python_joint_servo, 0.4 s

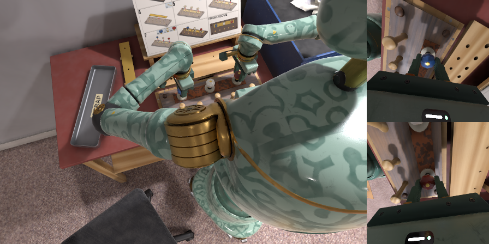R joints 71 18 -93 99 -146 100 133, 394 -32 70, 0 0 -100, 99 16 0, 33. L joints 44 45 -61 116 95 -117 -157, 377 209 71, -1 1 -100, 97 23 0, 33. Torso joints 369. Base. Camera -84 284 865, 38 -6 -92, -22 -98 -3
right.servo_j([1.247, 0.322, -1.623, 1.736, -2.541, 1.753, 2.323])
right.gripper.move(0.033)
left.servo_j([0.775, 0.791, -1.064, 2.032, 1.650, -2.050, -2.737])
left.gripper.move(0.033)
torso.move(0.369)
base.move(0.000, 0.000, 0.000)

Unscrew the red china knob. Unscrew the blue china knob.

right.servo_j([1.374, 0.306, -1.776, 1.743, -2.389, 1.597, 1.574])
right.gripper.move(0.000)
left.servo_j([0.793, 0.797, -1.086, 2.031, 1.652, -2.033, -1.862])
left.gripper.move(0.000)
